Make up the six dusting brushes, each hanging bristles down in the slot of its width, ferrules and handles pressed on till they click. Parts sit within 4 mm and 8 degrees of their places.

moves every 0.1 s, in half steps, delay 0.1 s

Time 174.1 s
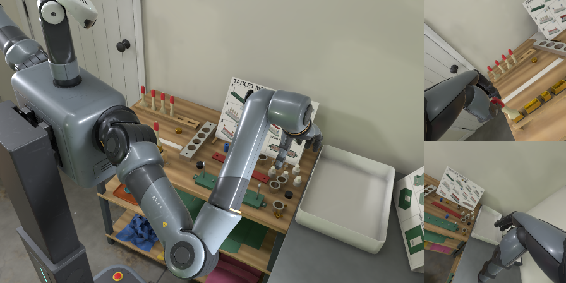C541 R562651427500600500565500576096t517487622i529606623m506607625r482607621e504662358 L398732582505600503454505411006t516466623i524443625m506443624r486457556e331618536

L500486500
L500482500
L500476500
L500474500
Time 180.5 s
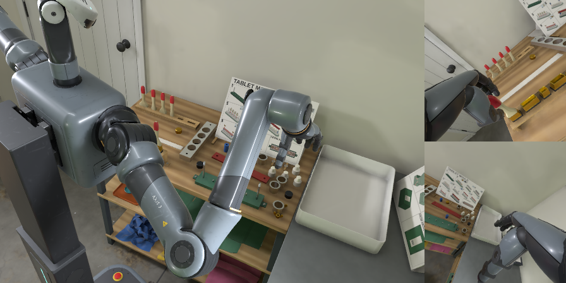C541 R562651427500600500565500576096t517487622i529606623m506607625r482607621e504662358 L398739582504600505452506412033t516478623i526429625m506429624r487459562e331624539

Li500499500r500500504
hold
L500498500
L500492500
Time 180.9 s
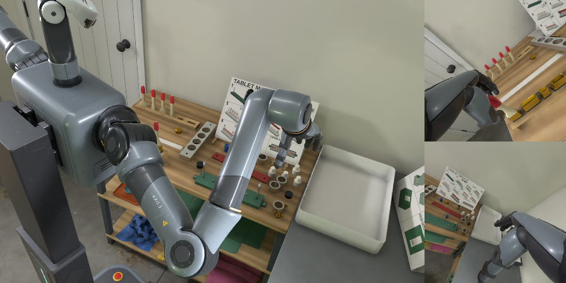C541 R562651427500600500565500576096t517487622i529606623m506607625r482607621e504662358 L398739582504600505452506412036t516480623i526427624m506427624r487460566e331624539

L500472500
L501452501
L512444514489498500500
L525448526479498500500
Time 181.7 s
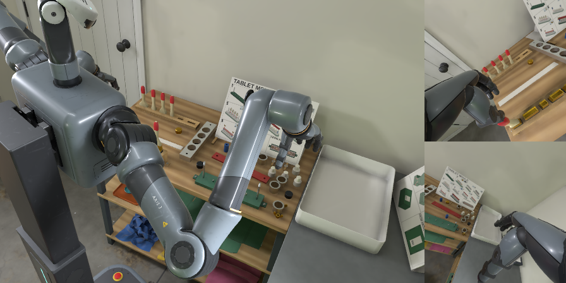C541 R562651427500600500565500576096t517487622i529606623m506607625r482607621e504662358 L404728587503599488453490412036t516480623i526427624m506427624r487460567e332620538

L537526575487500505500
L543524599495500506500
L546524610497498506500
L543520613503498506500
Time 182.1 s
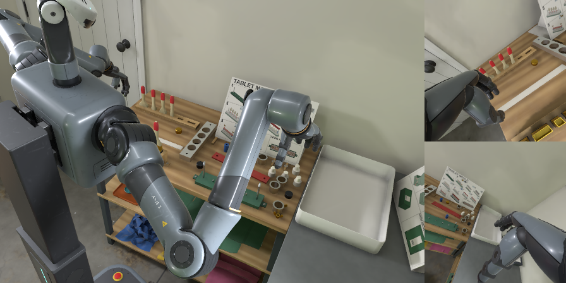C541 R562651427500600500565500576096t517487622i529606623m506607625r482607621e504662358 L413735605499597476454478414036t516480623i526427624m506427624r487460567e337636548

L542516614510498504500
L538508613517498502500
L533500615524498500500
L532502610527498497500
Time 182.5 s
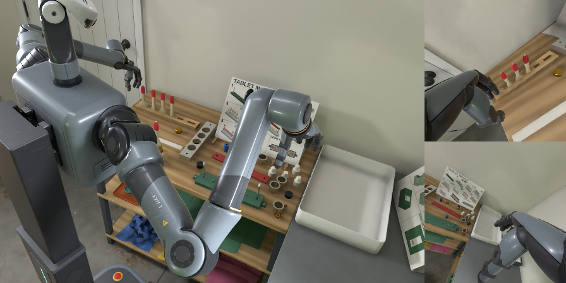C541 R562651428500600500565500576096t517487622i529606623m506607625r482607621e504662358 L422738626498598480455482413036t516480623i526427624m506427624r487460567e351651556

L530514603528498496500
L523530581524498498500
L512540546514500499500
L502538518
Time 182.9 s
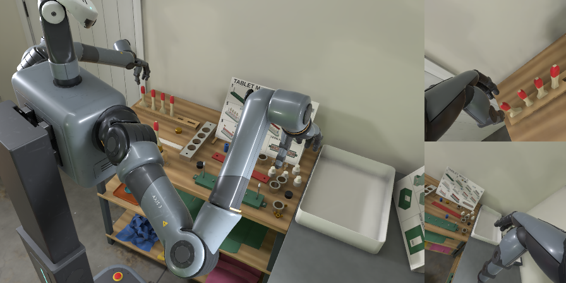C541 R562651427500600500565500576096t517487622i529606623m506607625r482607621e504662358 L430742649501600498456498410036t516480623i526427624m506427624r487460567e366661560

L497520506
hold
hold
hold
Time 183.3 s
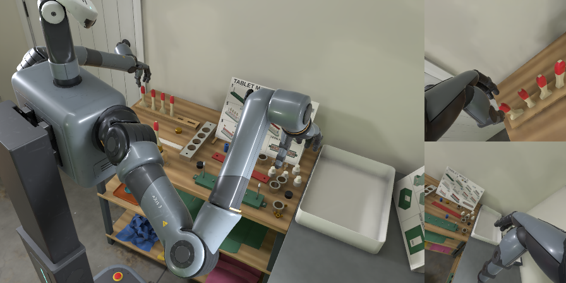C541 R562651427500600500565500576096t517487622i529606623m506607625r482607621e504662358 L430745650501600499456500410036t516480623i526427624m506427624r487460567e371665560

hold
hold
L499500501
hold
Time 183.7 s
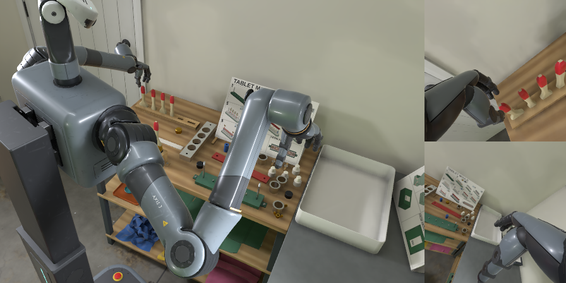C541 R562651427500600500565500576096t517487622i529606623m506607625r482607621e504662358 L430746650501600499456500410036t516480623i526427624m506427624r487460567e370665560

hold
L500500500
hold
L500502500t501498500i500501500m500502500
L500514500t501496500i500504500m500505500
L500530500501500499500
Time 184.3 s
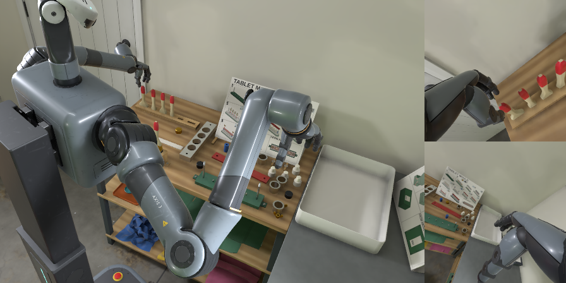C541 R562651427500600500565500576096t517487622i529606623m506607625r482607621e504662358 L430746651501600499456500410035t517479623i526427624m506428624r487460567e371665560

L500536500t500496500i500504500m500505500
L499536499i500504500m500505500
L500528500t500497500i500504500m500505500
L500518500t500497500i500504500m500505500
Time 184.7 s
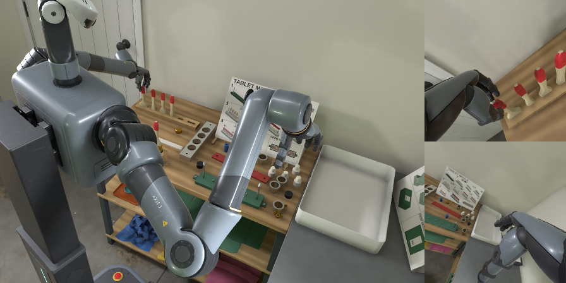C541 R562651427500600500565500576096t517487622i529606623m506607625r482607621e504662358 L430753651502600500456501410026t517475623i525432624m506434624r487460567e374669559

Li500504500m500505500
L499502499t500497500i500504500m500505500
Lt500497500i500504500m500505500
Lt500497500i500504500m500505500
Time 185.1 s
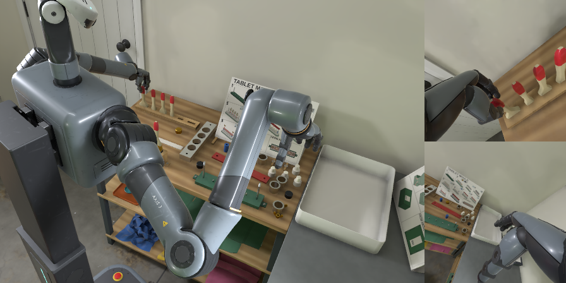C541 R562651427500600500565500576096t517487622i529606623m506607625r482607621e504662358 L430755650502600500456501410016t517472623i525437624m506441625r487460567e376670558

Lt500497500i500504500m500505500
L500498500t500501500i500504500m500501500
L500488500i500504500
L500476500i500504500
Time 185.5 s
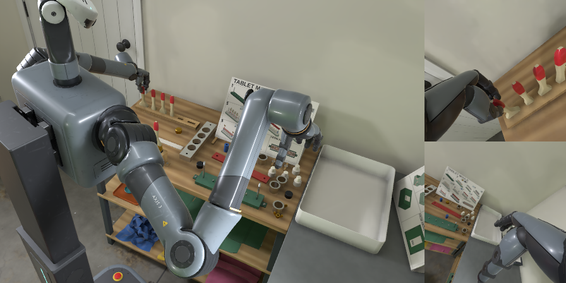C541 R562651427500600500565500576096t517487622i529606623m506607625r482607621e504662358 L430755650502600500456501410012t517471623i524442624m506444625r487460567e376670558

L497460497i500505500
L497448486i500505500
L490442455t501485497i500505498m500507497r500500499
L481442420t503470489i499512494m500514493r500500497e394444479
